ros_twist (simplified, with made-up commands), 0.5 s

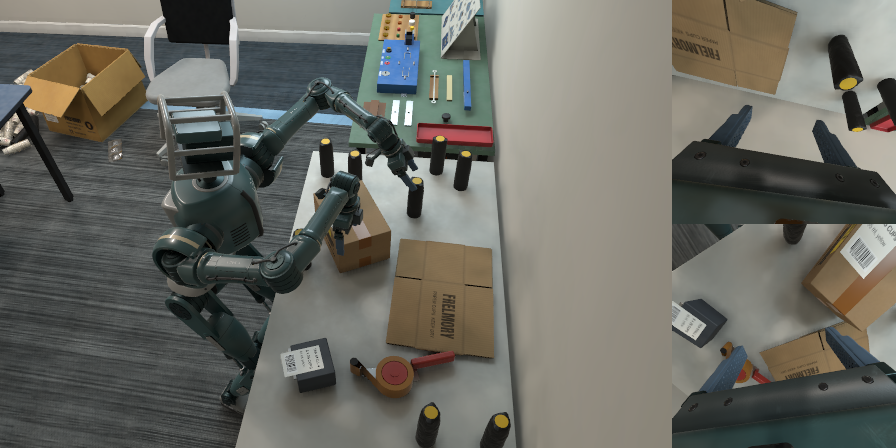R 413 57 290, 0 0 -100, 0 100 0, 110. L 536 353 299, 52 10 -85, -20 98 0, 85. Base. Camera 778 -943 1496, -25 63 -73, 94 33 -4

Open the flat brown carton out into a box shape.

right_twist: {linear: {x: 0.133, y: -0.060, z: -0.041}, angular: {x: 0.14, y: -0.16, z: -0.88}}
right_gripper: {position: 0.076}
left_twist: {linear: {x: 0.125, y: 0.057, z: -0.132}, angular: {x: -0.13, y: 0.01, z: 0.19}}
left_gripper: {position: 0.079}
cmd_vel: {linear: {x: 0.001, y: 0.000}, angular: {z: 0.000}}
